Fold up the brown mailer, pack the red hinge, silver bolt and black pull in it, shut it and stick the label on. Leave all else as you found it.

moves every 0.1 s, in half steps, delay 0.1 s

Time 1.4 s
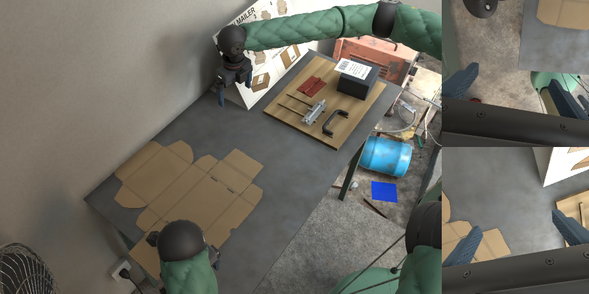C552 R499728473500600500575500566110e621683505 L471717316500600500575500566110e512684198

R503496501 L503496501
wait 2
L503498501
L504500503500502500500
L504500503
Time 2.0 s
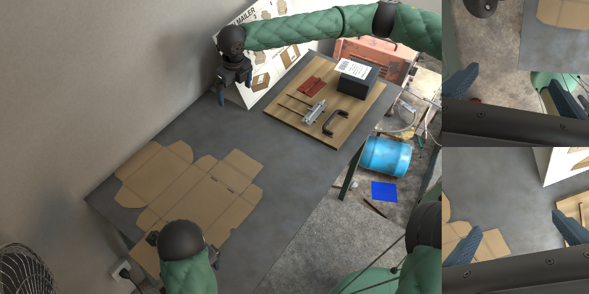C552 R498728474500600500575500566110e621683505 L471717316500600500575500566110e511684198

L503500505502502499500e489502508
L504500507502502499500e489504508
L505500509502504499500e485500510
L503502510502504499500e485500510
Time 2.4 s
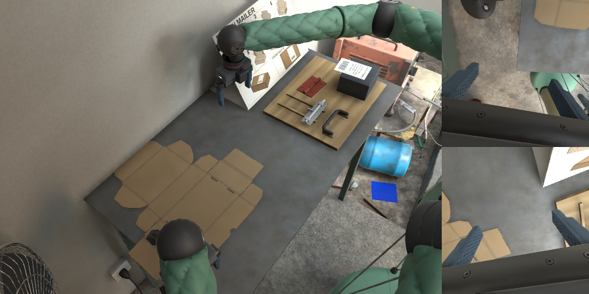C552 R499728474500600500575500566110e621683505 L471718318501600501577499564110e511686199

L503502510502504499500e485502510
L504502511504504498500e485500510
R504498498 L505504513504506498500e485500510
L504502516504506498500e483502514
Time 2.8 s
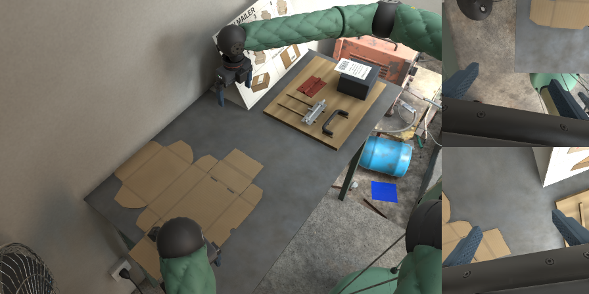C552 R499728474500600500575500566110e621683505 L471720320502600503578496562110e509687201

L505504518504506498500e481502515
L505504518504506498500e481504515
L503504519504508498500e481504515
L503504519504508498500e480502518
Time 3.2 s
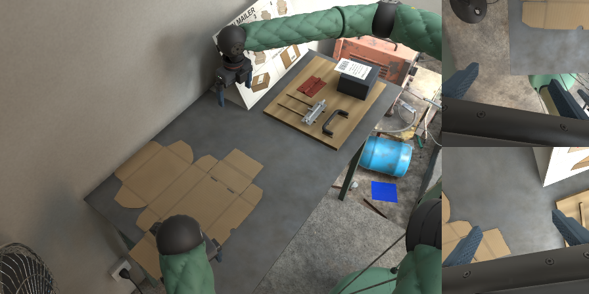C552 R499728473500600500575500566110e621683505 L472721324504600505581494558110e507690203

L504506520504508498500e478500519
L505506522504510500500e480504518
L505506525504510500500e478506519
L505506525505510497500e478504521
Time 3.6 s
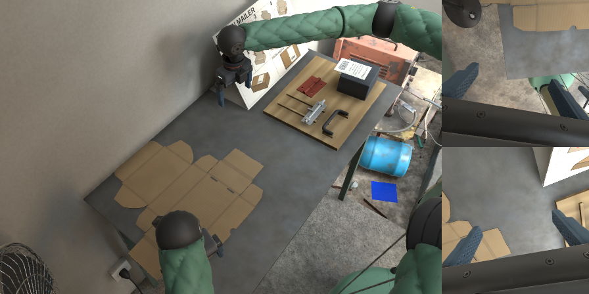C552 R499728473500600500575500566110e621683505 L472723329506600507585492552110e505692206

L505506525505510497500e478502521
L506504527504510498500e475502521
L506504528504510498500e474504523
L506504528505510497500e476504522
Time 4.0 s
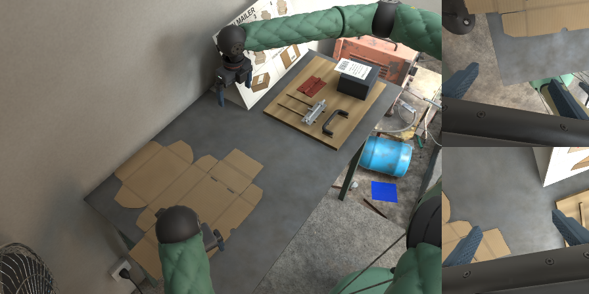C552 R499728473500600500575500566110e621683505 L472725334508599509588489546110e502694209

L506506528506512499500e477502524
L506506528504512500500e475502525
L506504531504512500500e473500526
L506504531506512499500e475500525
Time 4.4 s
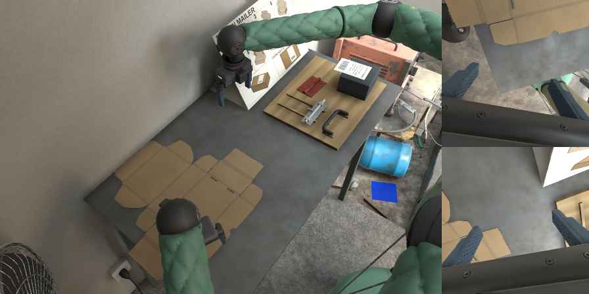C552 R499728473500600500575500566110e621683505 L473727340510599512592486538110e499696214

L506504531505514497500e473500526
L508504532504514498500e471502530
L507502533504514500500e471498530
L507502533504514500500e472500529
